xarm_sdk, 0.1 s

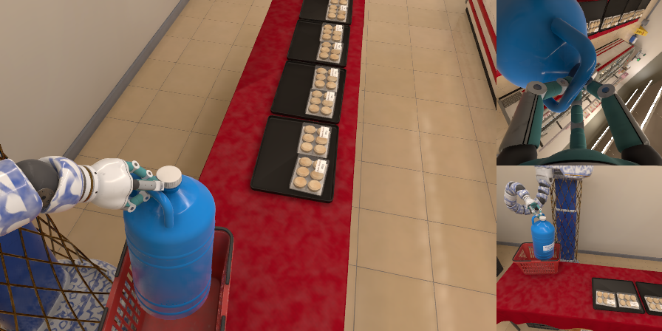R 638 -86 605, 40 66 -64, 32 55 77, 3, tips 0 -17 146, 5 -4 145, -5 -3 144. Camera 910 -528 1194, -14 66 -74, 97 22 2
arm.set_servo_cartesian([638.1, -86.1, 604.6, 129.6, 0.3, 149.1])
arm.set_gripper_position(20)
arm.move_thumb(0.0, -17.1, 145.9)
arm.move_index(4.5, -4.1, 144.8)
arm.move_middle(-5.2, -2.6, 144.3)

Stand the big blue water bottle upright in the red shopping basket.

arm.set_servo_cartesian([636.8, -87.6, 545.1, 130.1, 0.1, 149.1])
arm.set_gripper_position(124)
arm.move_thumb(0.0, 4.2, 134.3)
arm.move_index(-23.5, -13.3, 122.6)
arm.move_middle(20.9, -11.7, 123.7)
